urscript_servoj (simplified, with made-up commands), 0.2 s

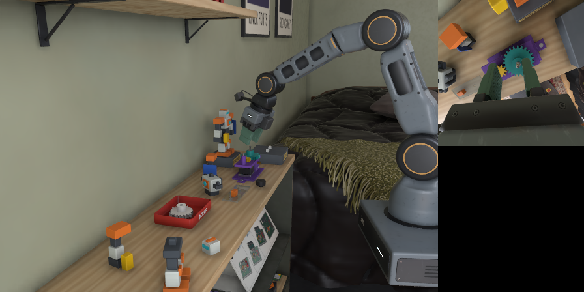R joints 28 14 106 -2 37 7, 496 -235 120, 33 -20 -92, -55 -83 -2, 35. Torso joints 428. Camera 460 1000 414, 10 -96 -25, -99 -10 -2
servoj([0.4861, 0.2528, 1.8498, -0.0311, 0.6403, 0.1220])
rq_move(159)
set_torso([0.428])

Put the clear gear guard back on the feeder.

servoj([0.4017, 0.2106, 1.8851, -0.0587, 0.6601, 0.1709])
